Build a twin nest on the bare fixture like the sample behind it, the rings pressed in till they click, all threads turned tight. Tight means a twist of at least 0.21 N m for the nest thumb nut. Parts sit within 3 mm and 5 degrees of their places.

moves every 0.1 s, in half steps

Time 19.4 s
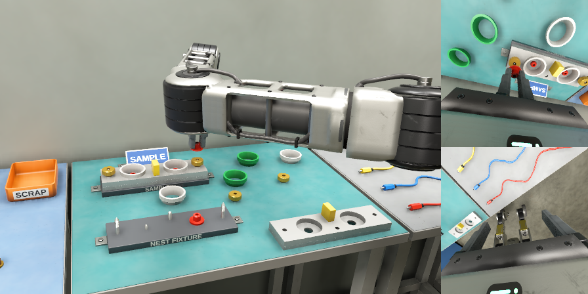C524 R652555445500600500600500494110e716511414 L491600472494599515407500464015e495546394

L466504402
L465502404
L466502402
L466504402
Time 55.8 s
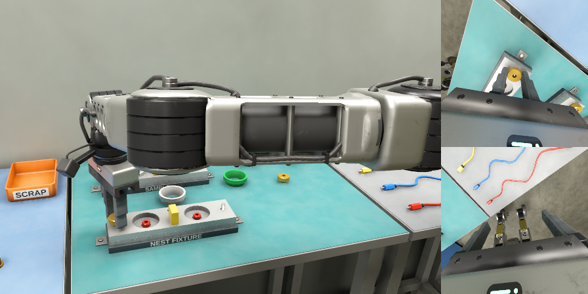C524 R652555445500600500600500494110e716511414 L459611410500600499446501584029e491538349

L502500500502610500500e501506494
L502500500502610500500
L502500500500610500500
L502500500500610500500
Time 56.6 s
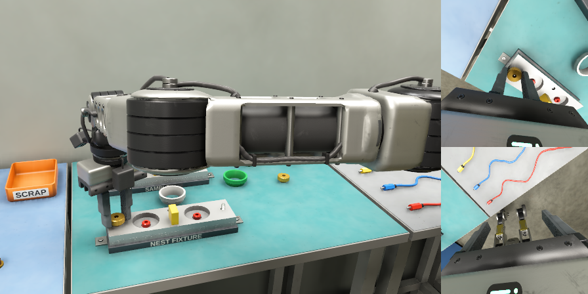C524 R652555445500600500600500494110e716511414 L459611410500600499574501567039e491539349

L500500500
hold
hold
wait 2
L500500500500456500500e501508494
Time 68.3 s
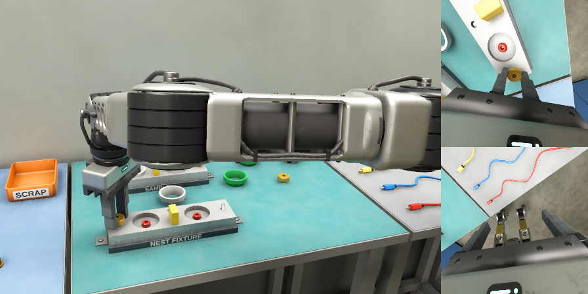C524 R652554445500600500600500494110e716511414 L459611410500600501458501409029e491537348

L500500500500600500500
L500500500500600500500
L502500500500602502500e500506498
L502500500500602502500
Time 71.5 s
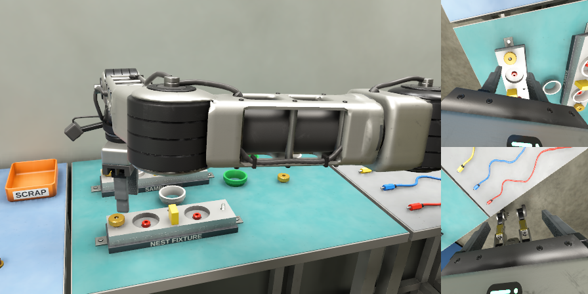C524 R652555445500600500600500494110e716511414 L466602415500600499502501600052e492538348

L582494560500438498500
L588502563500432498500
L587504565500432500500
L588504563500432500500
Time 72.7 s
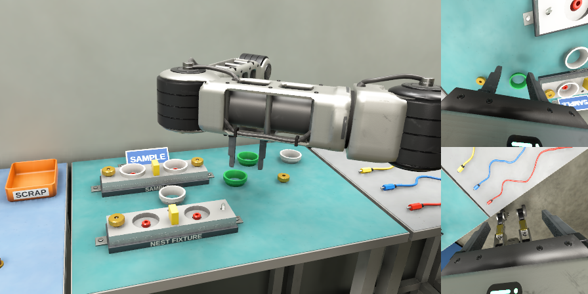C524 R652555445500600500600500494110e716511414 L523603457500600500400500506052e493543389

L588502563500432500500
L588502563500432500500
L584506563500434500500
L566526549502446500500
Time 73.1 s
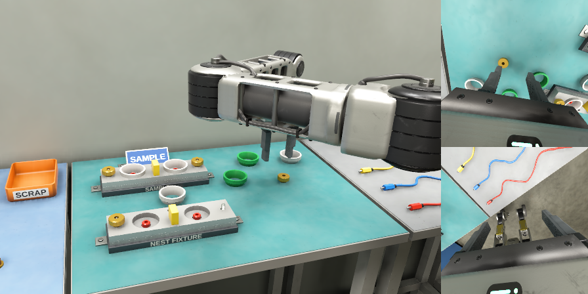C524 R652555445500600500600500494110e716511414 L542604471500600500409500458052e503546408

L547548533502462498500
L523548517500480498500
L507534505
L500520500
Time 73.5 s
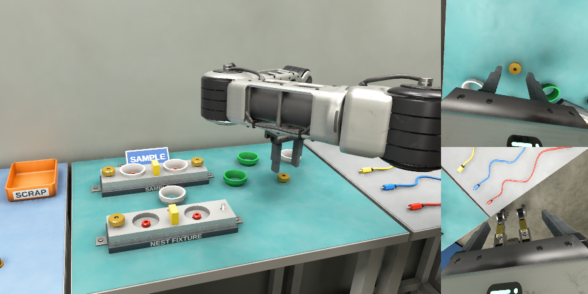C524 R652555445500600500600500494110e716511414 L547613474500600500416500447052e507549414

L498512500
hold
hold
L500500500
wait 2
L500512500
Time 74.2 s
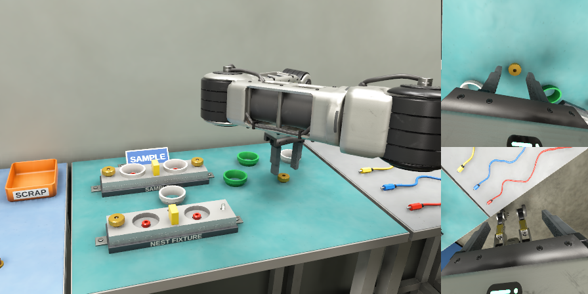C524 R652555445500600500600500494110e716511414 L546614474501600500415500447052e507550414

L500524498
L500528498
L500526498
hold
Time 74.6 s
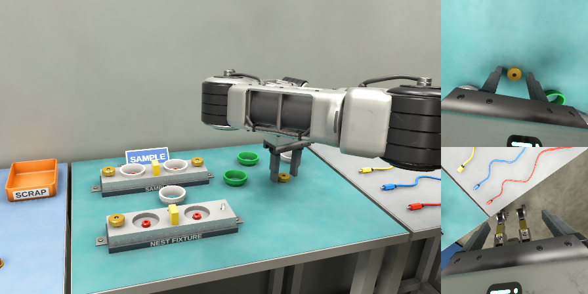C524 R652555445500600500600500494110e716511414 L546620474501600500415500447052e508552414

L500504500
hold
L500500500500500500465
hold
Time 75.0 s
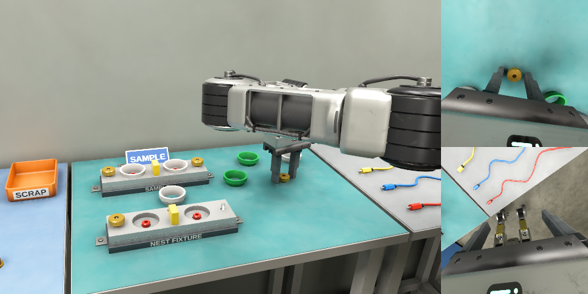C524 R652555445500600500600500494110e716511414 L546620474501600500415500447030e508552414

hold
hold
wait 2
L500480500
L500458500e496480499
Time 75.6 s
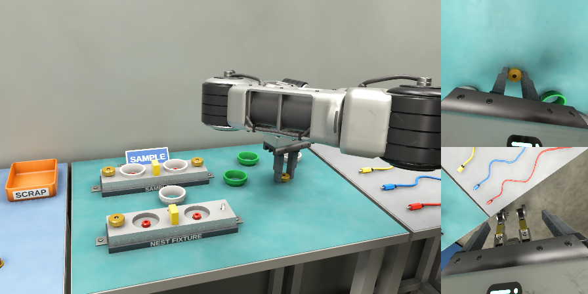C524 R652555445500600500600500494110e716511414 L546619474500600500415500447029e508552414

L500434500e494468499
L497424495500494500500
L480432476500474500500
L462448454500450500500
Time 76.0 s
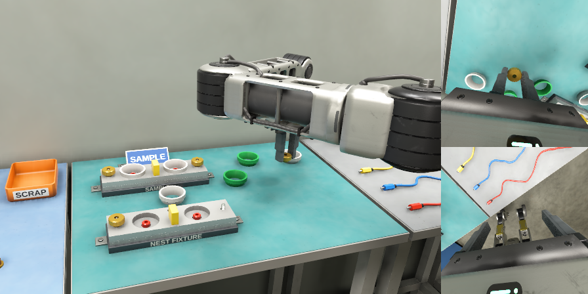C524 R652555445500600500600500494110e716511414 L545604472500600500420501440029e505546411

L449472437500434500500
L444494428498426500500
L441504426498422500500
L441504426500422500500
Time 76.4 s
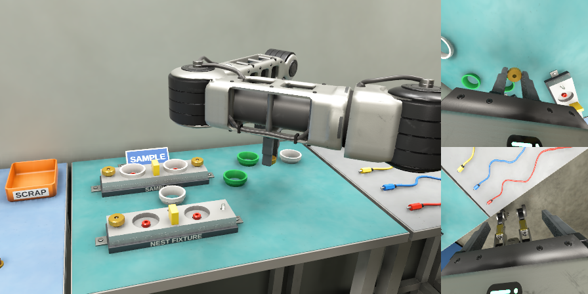C524 R652555445500600500600500494110e716511414 L533601457500600500463501407029e495544395

L441504426500422500500
L441502426498422500500
L441502426498422500500
L442504428500422500500
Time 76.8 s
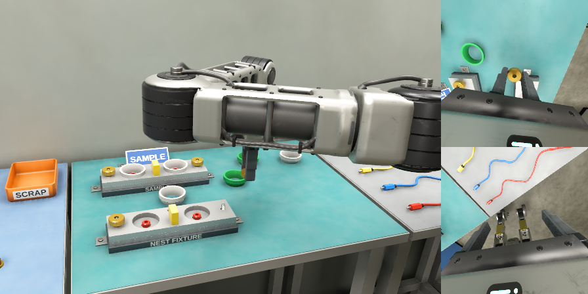C524 R652555445500600500600500494110e716511414 L520601440500600500521500402029e490542374

L446504433500428500500
L452504440498438500500
L469510460500458500500
L485518481500478500500e500504478
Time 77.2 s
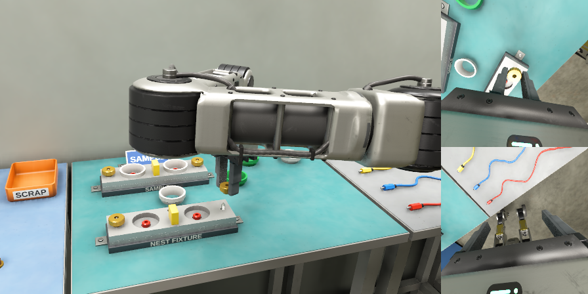C524 R652555445500600500600500494110e716511414 L510603428500600501562501422029e490539359

L493516493e501506494
L496508497500496500500
hold
L500500500
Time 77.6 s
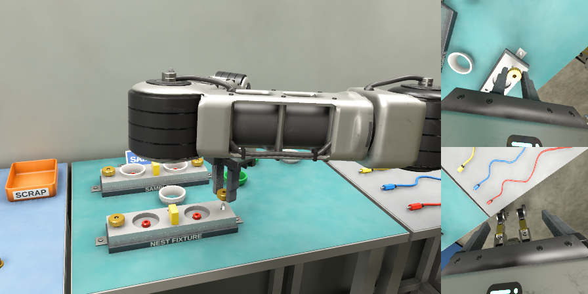C524 R652555445500600500600500494110e716511414 L509605427500600501566500425029e490539358

hold
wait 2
L500510502
L499522504
L500526502
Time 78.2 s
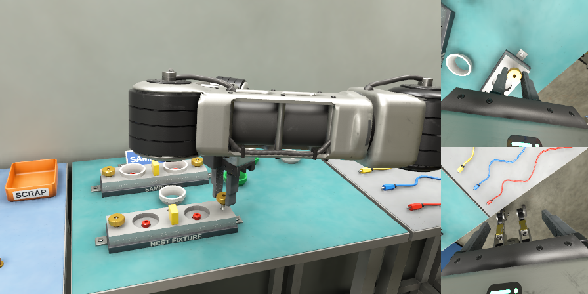C524 R652555445500600500600500494110e716511414 L509608427500600500566500425029e490539358

L500522500
L500512500
hold
hold
L500502500500546500500
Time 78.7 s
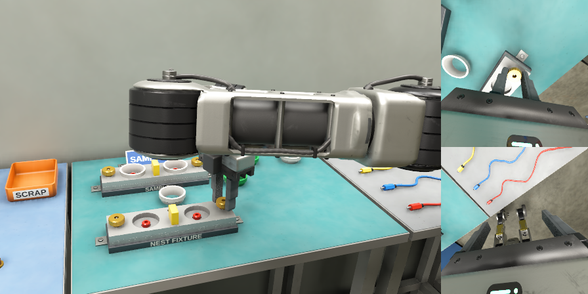C524 R652555445500600500600500494110e716511414 L509610427500600500566500425029e490539359

L500502500500592500500
L500502500500610502500
L500502500500612502500
L500502502500612500500e498506500
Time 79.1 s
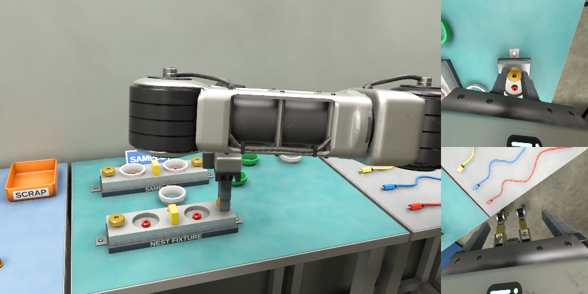C524 R652555445500600500600500494110e716511414 L509610427500600500497500400029e490539359

L500502502500612500500
L500502502500612500500
L500502502500612500500
L500502502502610500500
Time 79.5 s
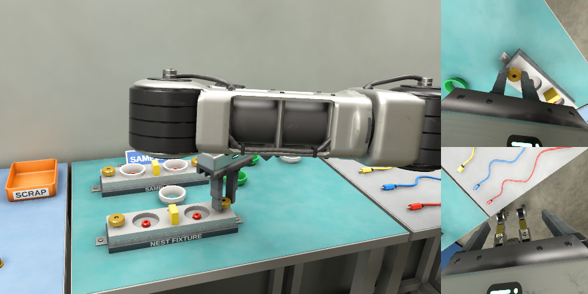C524 R652555445500600500600500494110e716511414 L509610427500600500424500435029e490539359

L500502502500610500500
L500502502500612500500
L502502502500612500500e498504500
L502502502500612500500
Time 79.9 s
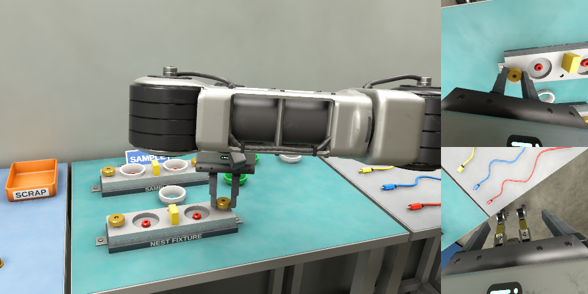C524 R652555445500600500600500494110e716511414 L508610427500600500401500512029e490539359

L502502502500612500500
L502502502500612500500
L502502502500612500500
L502502502500610500500e498506500
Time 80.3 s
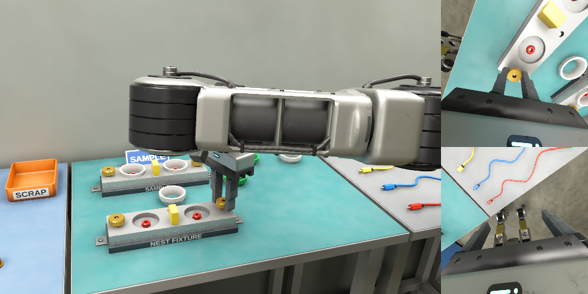C524 R652555445500600500600500494110e716511414 L508611427500600499442500582029e490538360

L502502502500612500500
L502502500500612500500
L502502500500612500500
L502502500500612500500
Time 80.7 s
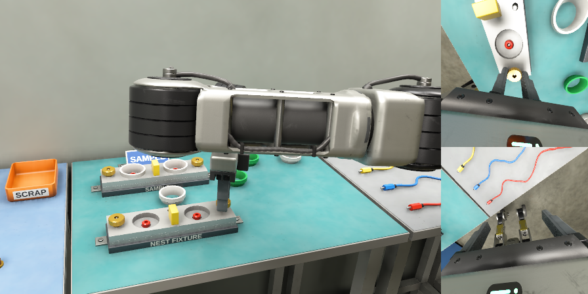C524 R652555445500600500600500494110e716511414 L508611427499600499521501598029e490539360

L502502500500612500500
L502502500500610500500
L502502500500610500500e500504502
L502502500500612500500
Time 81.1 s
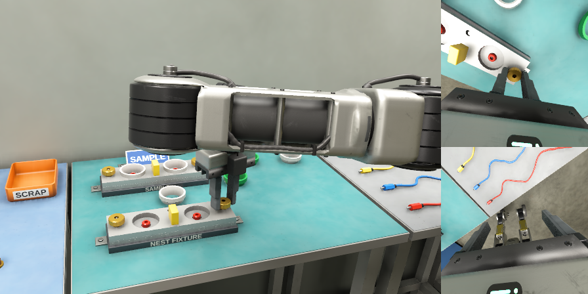C524 R652555445500600500600500494110e716511414 L508611427499600500586501550029e490538360

L502502500500606500500
L500502500500576500500
L500502500500544500510
hold
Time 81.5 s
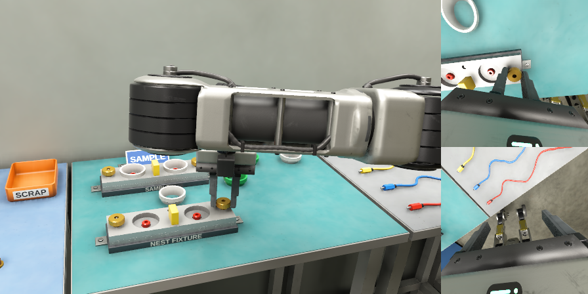C524 R652555445500600500600500494110e716511414 L508611427500600500600501495031e490538360

L500502500500504500500
hold
hold
L500500500500500500500
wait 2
L500500500500456500500
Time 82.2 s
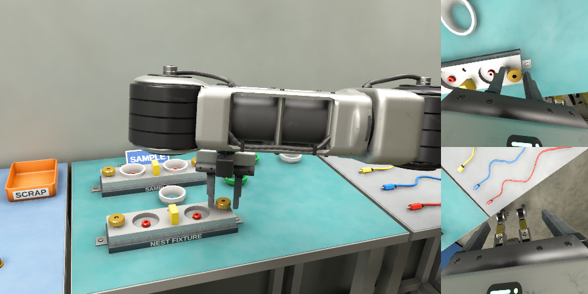C524 R652555445500600500600500494110e716511414 L508611427500600500600500497039e490538360

L500500500500412500500
L500500500500398500500e498506498
L500500500500396500500
L500500500500396500500
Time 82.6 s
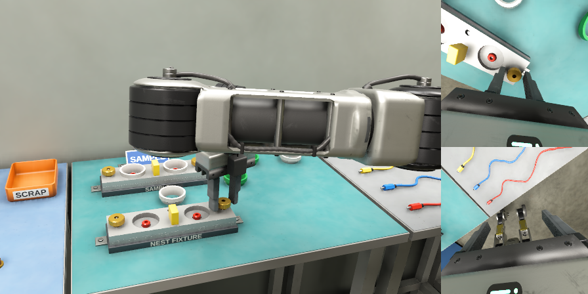C524 R652555445500600500600500494110e716511414 L508611427499600500574500567039e490539360

L500500500500396500500
L500498500500396500500
L500498500500396500500
L500500500500396500500e498508500
